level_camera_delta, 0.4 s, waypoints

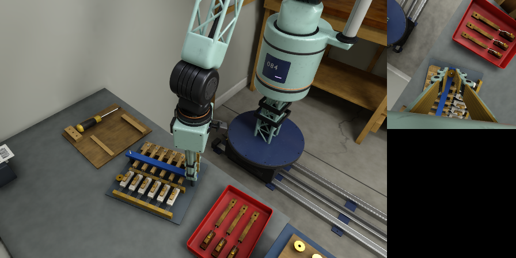R 5 692 492, 0 100 0, -24 0 -97, 23. Base. Camera 785, 1 72 70, 100 -1 0

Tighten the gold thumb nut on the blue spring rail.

R500500500500573500491 B500501500
